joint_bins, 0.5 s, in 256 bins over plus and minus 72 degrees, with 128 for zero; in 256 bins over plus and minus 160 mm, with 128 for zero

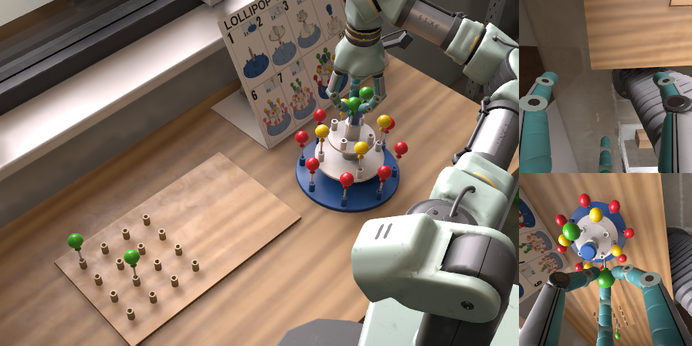R joints 95 107 -79 101 -138 133 24, 227 -633 997, 0 0 -100, -19 98 0, 20, tips 0 -17 146, 16 9 146, -16 9 146. L joints 116 41 -90 112 -107 121 -59, 414 180 1103, 0 0 -100, 0 -100 0, 142, tips 0 82 147, 71 -41 147, -71 -41 147. Torso joints 337. Base. Camera 87 348 1887, 21 -64 -74, -95 -31 0

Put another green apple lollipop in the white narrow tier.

128 133 126 123 127 125 123 9 128 128 128 128 128 128 128 128 128 128 128 128 128 128 128 128 255 128 128 128 128 128 128 128 128 128 128 128 128 128
